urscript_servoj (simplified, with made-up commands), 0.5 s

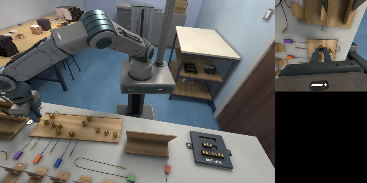R joints 30 56 -44 80 41 60 8, 404 -500 865, 0 -1 -100, -100 0 0, 16. Torso joints 495. Base. Camera 793 -91 1381, -74 8 -66, 6 100 6
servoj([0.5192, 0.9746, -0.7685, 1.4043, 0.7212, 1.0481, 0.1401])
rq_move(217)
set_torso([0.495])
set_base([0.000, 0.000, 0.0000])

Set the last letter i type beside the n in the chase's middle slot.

servoj([0.2952, 0.8080, -0.8104, 1.7323, 0.7347, 0.9173, 0.1735])
rq_move(254)
set_base([0.000, 0.000, 0.0003])
